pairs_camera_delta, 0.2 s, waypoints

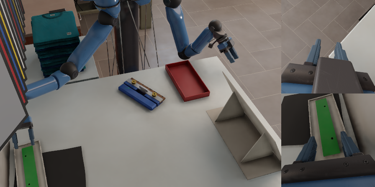R -525 231 1363, 23 96 -15, -96 20 -20, 61. L 549 -205 1773, 55 82 18, -63 55 -55, 37. Camera 1186, 0 -71 -70

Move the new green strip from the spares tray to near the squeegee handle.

R: position x=+1 y=+13 z=+13 rotation rx=+0.6 ry=-0.6 rz=+0.0 | L: position x=+0 y=+0 z=+0
